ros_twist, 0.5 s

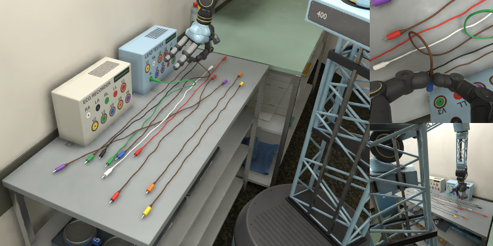R 276 -564 83, 10 -11 -99, 99 12 8, 2, tips 0 -15 157, 30 122 159, 0 11 159, -30 126 155. Base. Camera 1052 678 790, -42 -70 -57, -87 49 4

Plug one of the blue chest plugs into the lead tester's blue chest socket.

twist: {linear: {x: 0.202, y: 0.068, z: -0.039}, angular: {x: 0.01, y: -0.03, z: 0.90}}
gripper: {position: 0.000}
thumb: {thumb_x: 0.000, thumb_y: 0.000, thumb_z: 0.000}
index: {index_x: 0.000, index_y: 0.000, index_z: 0.000}
middle: {middle_x: 0.000, middle_y: 0.000, middle_z: 0.000}
ring: {ring_x: 0.000, ring_y: 0.000, ring_z: 0.000}
cmd_vel: {linear: {x: 0.000, y: 0.000}, angular: {z: 0.000}}
